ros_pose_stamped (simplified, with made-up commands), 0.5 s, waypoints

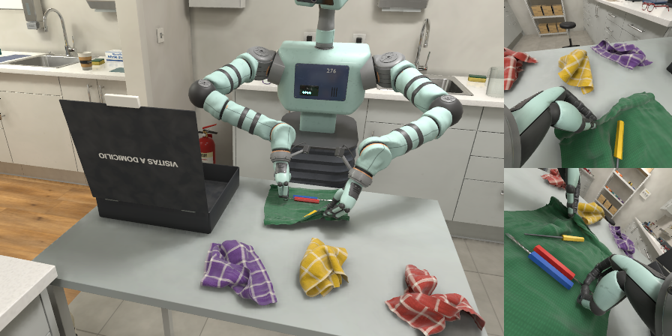R 474 -65 5, 0 13 -99, 100 0 0, 0, tips 15 32 91, 16 44 92, 6 38 53. L 590 58 43, -17 -63 -76, -94 -12 31, 0, tips 8 -35 105, 14 -42 105, 5 -38 53. Base. Camera 1502 36 598, -88 -18 -43, -20 98 1
right_pose: {position: {x: 0.4743, y: -0.0653, z: 0.0048}, orientation: {x: -0.707, y: -0.704, z: -0.045, w: 0.048}}
right_gripper: {position: 0.0000}
right_thumb: {thumb_x: 0.0151, thumb_y: 0.0318, thumb_z: 0.0909}
right_index: {index_x: 0.0163, index_y: 0.0443, index_z: 0.0922}
right_middle: {middle_x: 0.0055, middle_y: 0.0379, middle_z: 0.0529}
left_pose: {position: {x: 0.5903, y: 0.0580, z: 0.0432}, orientation: {x: 0.735, y: -0.583, z: 0.137, w: 0.318}}
left_gripper: {position: 0.0000}
left_thumb: {thumb_x: 0.0082, thumb_y: -0.0349, thumb_z: 0.1046}
left_index: {index_x: 0.0142, index_y: -0.0418, index_z: 0.1050}
left_middle: {middle_x: 0.0054, middle_y: -0.0378, middle_z: 0.0529}
base: {forward: 0.0000, left: 0.0000, turn_left: 0.000}

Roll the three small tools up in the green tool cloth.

right_gripper: {position: 0.0070}
right_thumb: {thumb_x: 0.0150, thumb_y: 0.0245, thumb_z: 0.0909}
right_index: {index_x: 0.0153, index_y: 0.0536, index_z: 0.0912}
right_middle: {middle_x: 0.0055, middle_y: 0.0361, middle_z: 0.0598}
left_thumb: {thumb_x: 0.0143, thumb_y: -0.0496, thumb_z: 0.0986}
left_index: {index_x: 0.0173, index_y: -0.0276, index_z: 0.0987}
left_middle: {middle_x: 0.0054, middle_y: -0.0378, middle_z: 0.0528}
base: {forward: -0.0002, left: 0.0001, turn_left: 0.000}
